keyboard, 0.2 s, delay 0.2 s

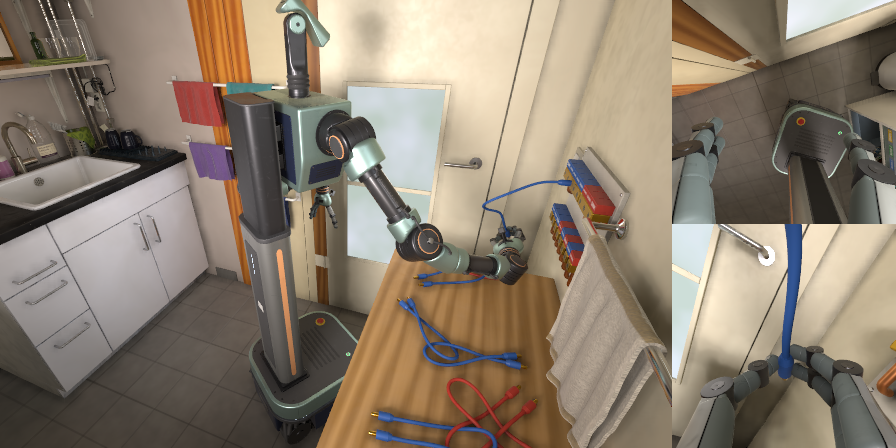R 586 637 1003, 37 5 93, 81 -51 -29, 9, tips 0 -12 144, 12 12 146, -12 14 146. L -72 795 1388, 0 100 0, 75 0 -66, 126, tips 0 75 145, 12 -74 147, -12 -74 147. Base. Camera 1523, -1 51 86, 100 2 0

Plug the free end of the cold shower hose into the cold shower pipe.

R> d1 r3 w1 k5 q1 l2 x9
